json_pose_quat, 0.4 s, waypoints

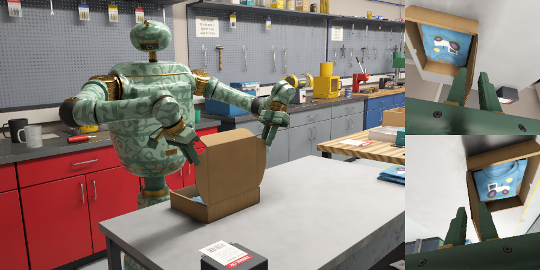R 516 -171 232, 0 49 -87, -100 0 0, 19. L 513 182 231, 1 -51 -86, 100 0 1, 19. Base. Camera 1384 -855 525, -75 63 -19, 65 76 -4
{"right": {"position": [0.516, -0.171, 0.232], "rotation": [0.180, -0.684, 0.683, 0.180], "gripper": 0.019}, "left": {"position": [0.513, 0.182, 0.231], "rotation": [0.188, 0.683, 0.682, -0.183], "gripper": 0.019}, "base": [0.000, 0.000, 0.000]}

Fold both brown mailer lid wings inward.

{"right": {"position": [0.517, -0.158, 0.208], "rotation": [0.176, -0.681, 0.686, 0.186], "gripper": 0.016}, "left": {"position": [0.512, 0.170, 0.209], "rotation": [0.183, 0.680, 0.685, -0.186], "gripper": 0.016}, "base": [0.000, 0.001, 0.000]}
